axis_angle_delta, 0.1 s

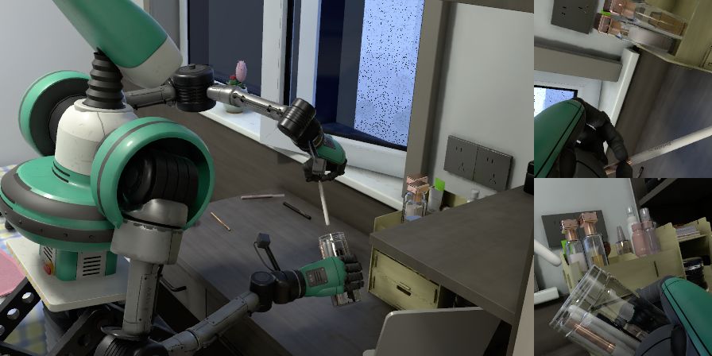R 501 -187 94, 86 32 -39, 49 -71 51, 28, tips 16 21 123, 21 68 124, 5 59 124, -12 64 121, -27 78 108. L 505 -79 261, 12 50 -86, -97 23 0, 0, tips 18 -36 106, 19 -53 108, 6 -44 67, -10 -42 60, -22 -41 54. Base. Camera -364 -1079 781, 55 75 -37, 82 -58 3

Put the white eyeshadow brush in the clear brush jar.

right position: 0.0 0.0 0.0; gripper: 1.3; thumb: 0.0 2.9 -0.7; index: 0.0 -1.6 -0.4; middle: 0.0 -0.9 -0.5; ring: 0.0 -0.6 -0.2; little: 0.0 -0.1 0.0
left position: -0.1 -0.2 -0.2; rotation: -0.86 0.03 -0.51 0.1; thumb: 0.0 -0.3 -0.1; index: 0.0 0.3 -0.2; middle: 0.0 0.0 0.0; ring: 0.0 0.0 0.0; little: 0.0 0.0 0.0
base: 0.0 0.0 0.0
